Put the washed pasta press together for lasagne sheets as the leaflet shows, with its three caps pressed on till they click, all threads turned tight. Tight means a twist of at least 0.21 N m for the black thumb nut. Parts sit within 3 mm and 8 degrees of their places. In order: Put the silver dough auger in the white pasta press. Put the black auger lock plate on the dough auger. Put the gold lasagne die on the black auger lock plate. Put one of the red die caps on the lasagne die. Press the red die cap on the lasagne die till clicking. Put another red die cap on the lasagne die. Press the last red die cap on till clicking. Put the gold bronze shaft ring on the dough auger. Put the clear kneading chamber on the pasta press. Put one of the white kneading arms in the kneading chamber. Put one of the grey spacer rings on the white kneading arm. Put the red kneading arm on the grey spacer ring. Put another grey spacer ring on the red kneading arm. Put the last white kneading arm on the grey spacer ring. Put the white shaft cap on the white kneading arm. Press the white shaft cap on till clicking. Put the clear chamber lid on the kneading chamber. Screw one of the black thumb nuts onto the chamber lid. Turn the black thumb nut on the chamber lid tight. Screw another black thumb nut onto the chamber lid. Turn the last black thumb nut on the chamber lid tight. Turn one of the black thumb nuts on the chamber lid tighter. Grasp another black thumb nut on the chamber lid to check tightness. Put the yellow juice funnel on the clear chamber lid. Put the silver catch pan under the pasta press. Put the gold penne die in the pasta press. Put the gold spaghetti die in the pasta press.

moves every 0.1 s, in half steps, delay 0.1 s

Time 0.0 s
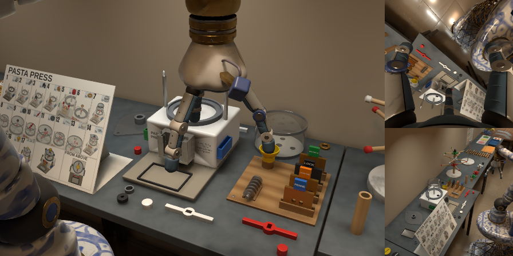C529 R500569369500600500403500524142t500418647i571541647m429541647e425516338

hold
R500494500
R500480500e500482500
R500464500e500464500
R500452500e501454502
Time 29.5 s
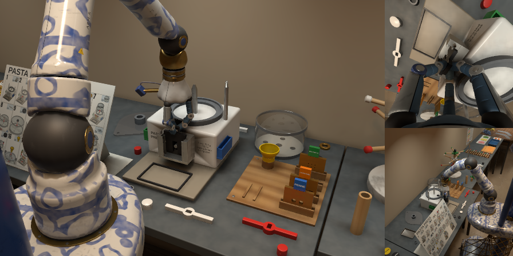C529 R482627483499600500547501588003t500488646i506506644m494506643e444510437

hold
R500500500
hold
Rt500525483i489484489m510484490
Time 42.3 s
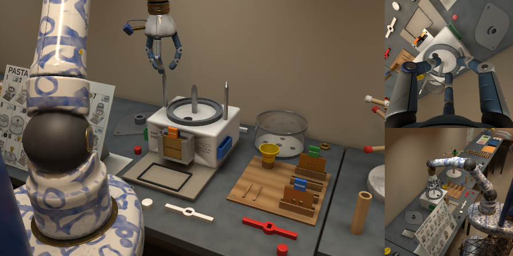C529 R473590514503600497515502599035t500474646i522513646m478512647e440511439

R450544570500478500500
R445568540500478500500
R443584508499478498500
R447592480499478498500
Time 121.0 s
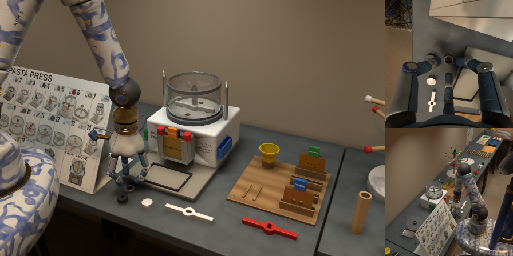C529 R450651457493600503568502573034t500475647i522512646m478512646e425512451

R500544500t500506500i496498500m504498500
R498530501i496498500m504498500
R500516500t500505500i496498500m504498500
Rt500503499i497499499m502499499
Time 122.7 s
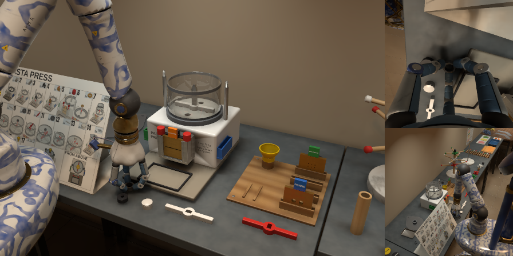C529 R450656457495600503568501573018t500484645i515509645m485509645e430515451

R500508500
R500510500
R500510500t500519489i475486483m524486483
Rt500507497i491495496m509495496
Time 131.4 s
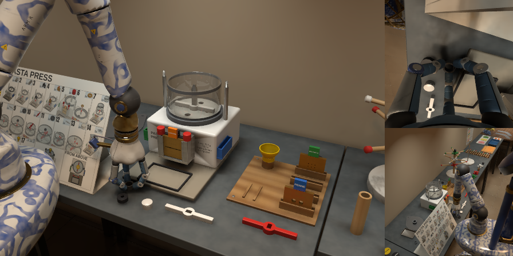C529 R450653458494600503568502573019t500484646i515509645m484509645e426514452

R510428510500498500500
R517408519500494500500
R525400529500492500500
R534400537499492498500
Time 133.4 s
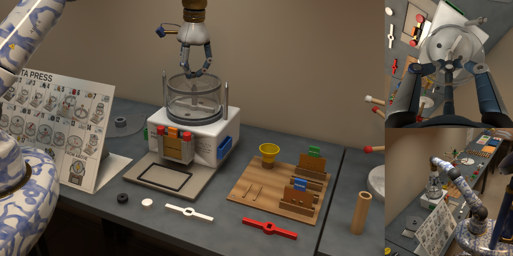C529 R495596509495600500547502588019t500484646i515509645m484509645e428525467

hold
hold
hold
R497510500500500497500
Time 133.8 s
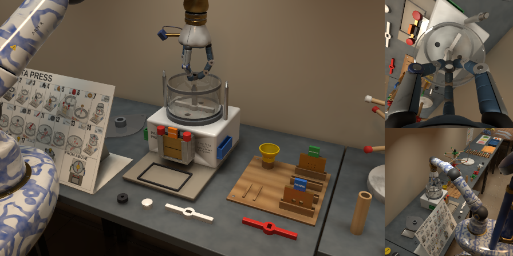C529 R495597509496600500547502588019t500484646i515509645m484509645e428526468

R498522501501500494500
R500528500499500496500
R502530499
R502536499
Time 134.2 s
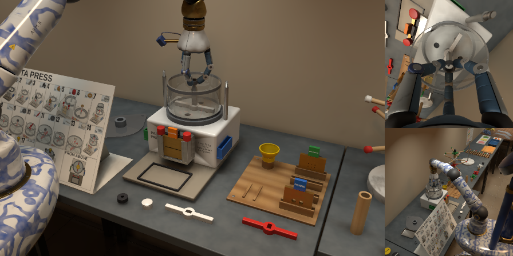C529 R495602509498600500547501588019t500484646i515509645m484509645e427526468

R500542500
R498550501t499522487i473484480m528485480
R497558500
R497548500
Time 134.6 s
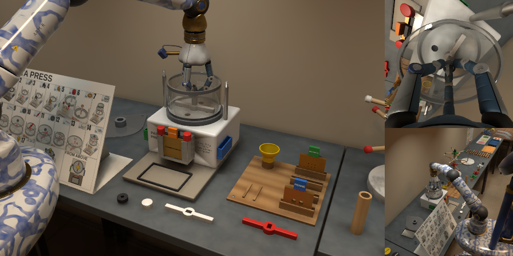C529 R496611509498600500547501589019t500484646i515509645m484509645e428527469

R497536500
R498518501t499522487i472483479m529484479
Rt499522487
Rt499522487
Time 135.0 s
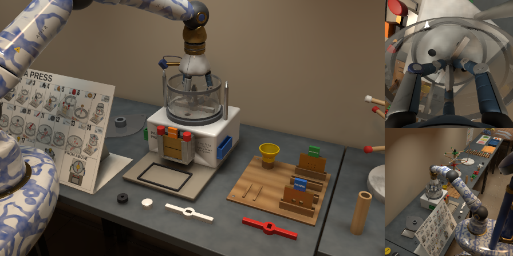C529 R496617509498600500546501589018t500484645i515509645m484509645e429530471

Rt499522487
Rt499517491i478486485m523487485
Rt500506497i492495496m508495496
Rt500499500i501500500m500500501
Rt500499500i501501500m499501500
Rt500499500i501501500
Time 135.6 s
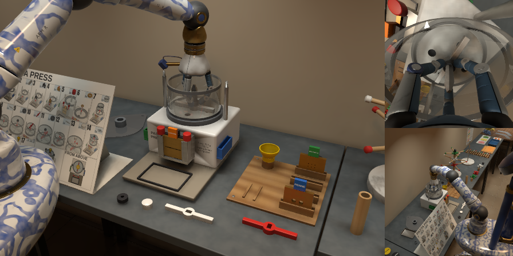C529 R496617509498600500546501589023t500482646i517510646m482510646e429530471

Rt500498500i502501500m499501499
R498498501t500494500i504502500m496502500
R500488500t500493500i505502500m495503500
R500472500t500496500i503501500
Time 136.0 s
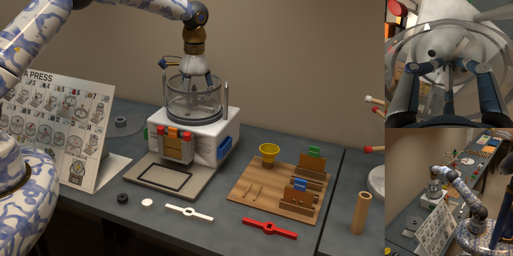C529 R495616509498600500546501589032t500477646i520512646m479512646e429529471

R500446497t500493501i506503501m494504501
R499424496t500493501i507503501m495503501
R499410488
R502408476t500497500
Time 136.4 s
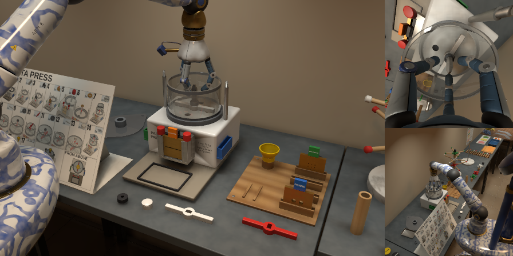C529 R495605509498600500547501588044t500470647i526515647m473515646e428526469

R511428449i501501500
R522458423
R532488407
R539510400e511488469
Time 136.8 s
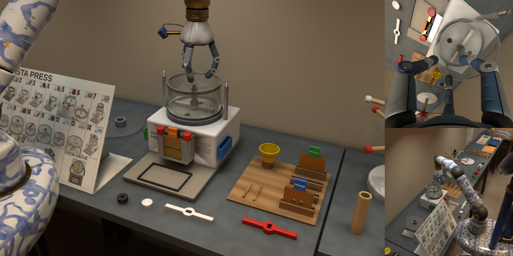C529 R498592496498600500547501588048t500468647i527516647m473516646e426520462

R542526397
R542534400
R542538404499500498500
R544544406
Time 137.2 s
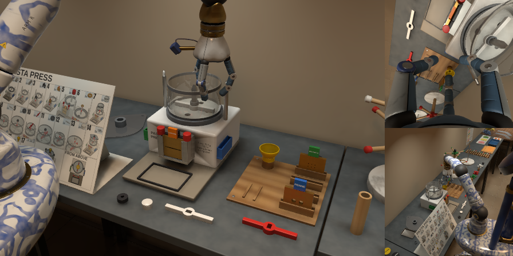C529 R508598473498600500547501589048t500468647i527516647m473516646e432518454

R545546407
R545550407
R545552410500500497500
R544556413
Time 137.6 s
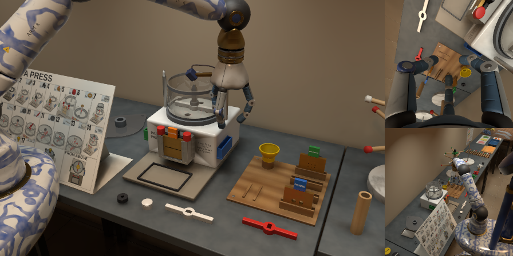C529 R516608456498600500546501589048t500468647i527516647m473516646e438521449

R542558417
R543562419
R545566420
R544568423
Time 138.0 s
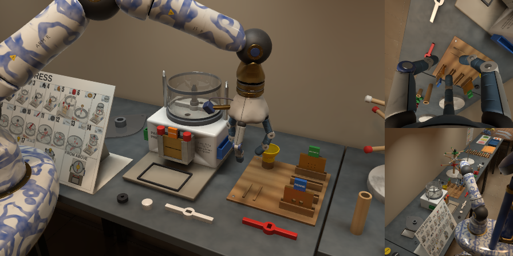C529 R527622436499600500546501589048t500468647i527516647m473516647e451532440

R541574426500500497500
R539578432
R532578443
R527572456
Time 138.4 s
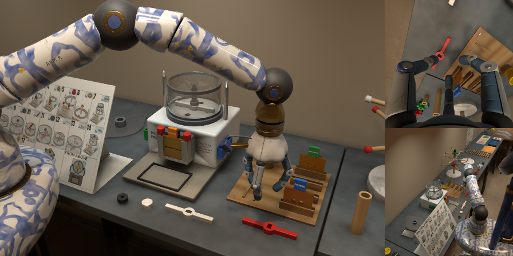C529 R535638421499600500546500589048t500468647i527516647m473516647e460545432

R516554475
R509536488
R502516496
hold
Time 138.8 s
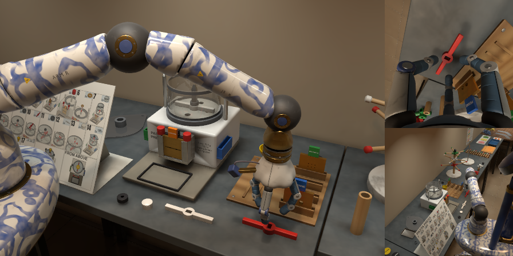C529 R537647418500600500546500589048t500468647i527516647m473516647e463552429

R500498500
hold
R500500500
R500508500
R502520499
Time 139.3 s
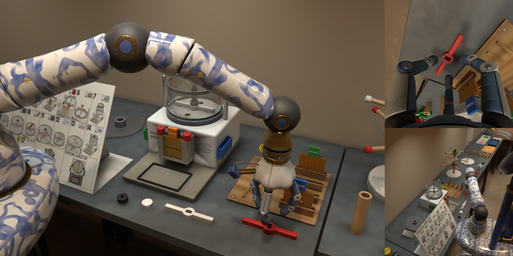C529 R537647418500600500546500589048t500468647i527516647m473516647e463552429

R503536498500498500500
R502546499t500503500i497498500m502499500
R500542500t500509500i492495500m507496500
R501530502t500512500i490494500m510494500
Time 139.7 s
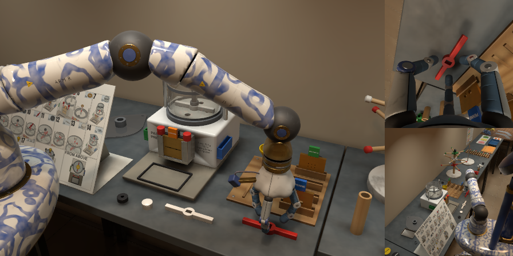C529 R538655417500600500545500589045t500470647i526515647m473515647e465558428

Rt500507498i491495497m509495497
R500504500t500502500i498499500m501499500
Rm503498500
Rt500499500
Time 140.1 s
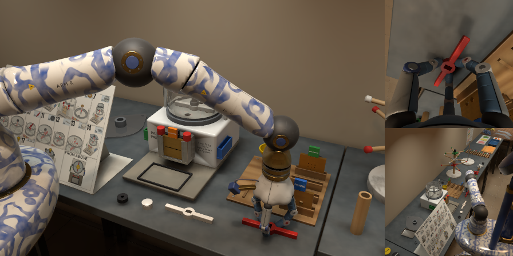C529 R538657418500600500545500589029t500477647i518511646m481512646e465559428

hold
Rt500507498i493495497m506496497
Rt500518493i480488489m518489490
Rt500527486i470482478m529482479
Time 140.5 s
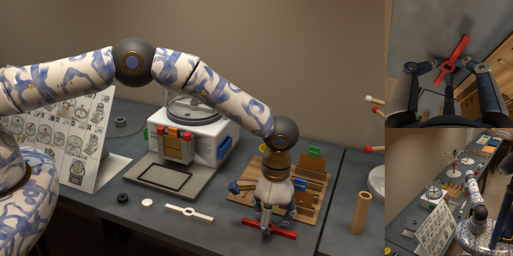C529 R538657418500600500545500589025t500478647i516510646m484511646e465559428

Rt500529483i468481475m532480475
R500494500t500528484i470482477m530481476
R500490500t500527485i471482478m529481477
R500486500
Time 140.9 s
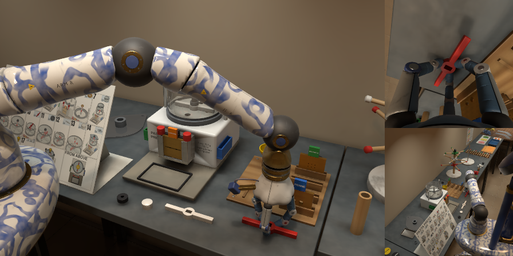C529 R538657418500600500545500589023t500479646i516510645m485511645e465558428

R500486500t500526485
R500490500
hold
hold
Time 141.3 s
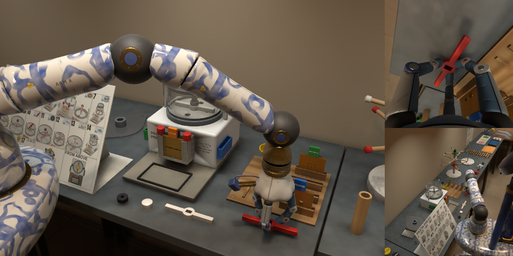C529 R538655418500600500545500589023t500479646i516510645m485511645e465557428

hold
R498488501500502500500e497494510
R500474503500504500500
R497454510500512500500
R491438517500522500500
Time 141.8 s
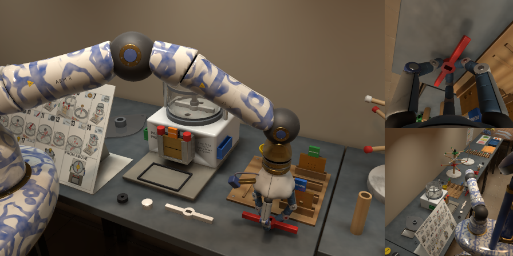C529 R538651418500600500547500588023t500479646i516510645m485511645e464554430

R484422532500530500500
R479416544500536503500
R474416555500538503500
R471420560500538503500
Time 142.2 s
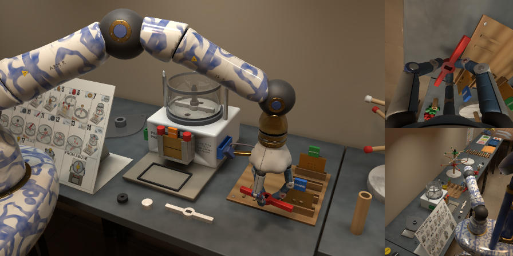C529 R534635425500600500566500575023t500479646i516510645m485511645e458542437

R469424564500536503500
R468426567500538503500
R470430569500538503500
R466434571500536503500
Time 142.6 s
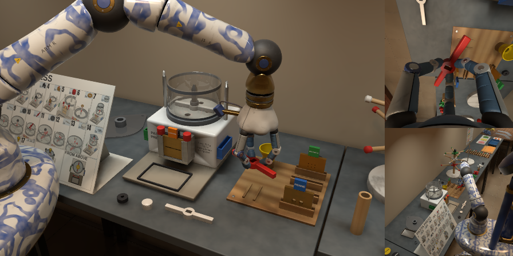C529 R528621437499600500582500557023t500479646i516510645m485511645e451534443

R464436575500536503500t500527485m529480477
R464438575500538503500
R464442578500538503500
R464446578500538503500
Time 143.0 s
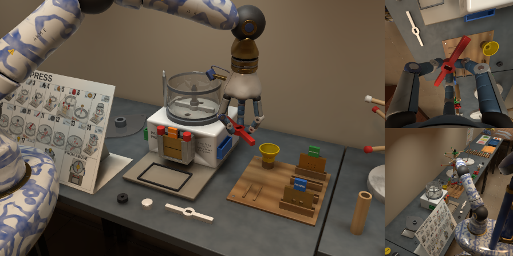C529 R521607453499600501595501532023t500479646i516510645m485511645e443527451

R464450581500536503500e464490538
R461454583500538503500
R459458587500538503500
R459464587500538503500
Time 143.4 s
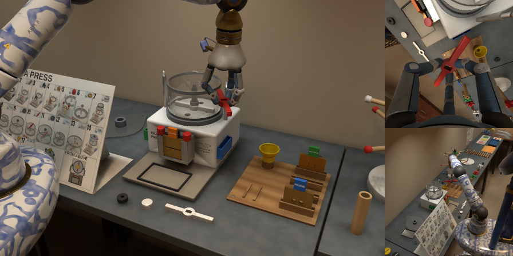C529 R512596472498600501600502502023t500479646i516510645m485511645e433523460

R459474592498538501500
R459482592498536501500
R458492593500536503500
R459504592500538503500
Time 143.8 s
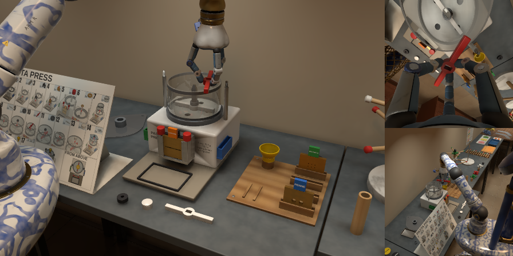C529 R505591489497600501598503478023t500479646i516510645m485511645e428524465

R464518581500534503500
R472526565501528502500
R482526542500520500500
R492522519500510500500
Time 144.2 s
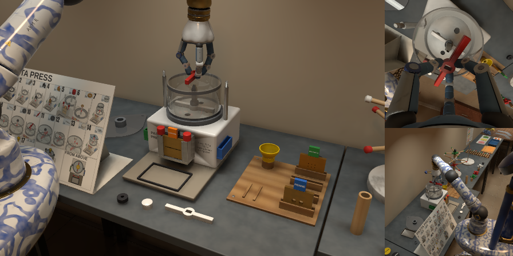C529 R496594507496600502588504454023t500479646i516510645m485511645e425528473

R496512505500504500500
R500504500
Ri471482479m528479477
hold
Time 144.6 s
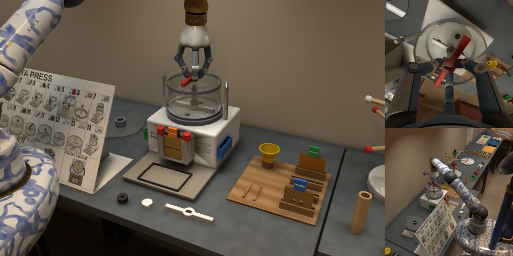C529 R496597509496600501587504451023t500479646i516510645m484511645e424529474

hold
R502504499503500500500
R503508500
R503510500
